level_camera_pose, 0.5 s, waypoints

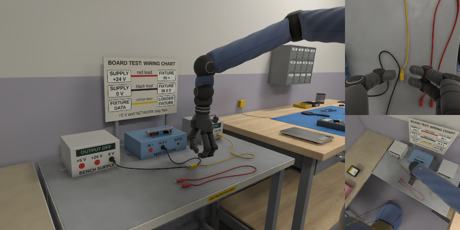R 125 382 913, 0 100 1, 48 1 -88, 27, tips 0 -26 159, 15 24 160, -15 24 160. Base. Camera 437, 1 23 97, 100 -3 0
R531595478500600501548501412027t500500500i500500500m500500500 B500500500

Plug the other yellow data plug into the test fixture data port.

R531597477500600500548500412027t500500501m500501500
